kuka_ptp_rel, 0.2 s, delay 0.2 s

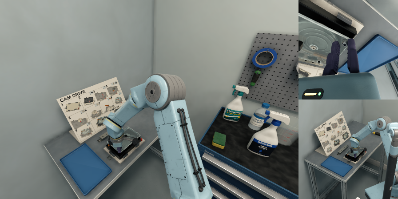R joints 8 36 32 112 -42 46 -42, 514 126 72, 0 0 -100, -95 30 0, 17. Torso joints 523. Base. Camera 23 152 682, 79 -31 -53, -37 -93 0

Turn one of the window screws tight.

PTP_REL {A1 3.18, A2 1.64, A3 4.28, A4 0.02, A5 -4.86, A6 1.87, A7 -21.22}
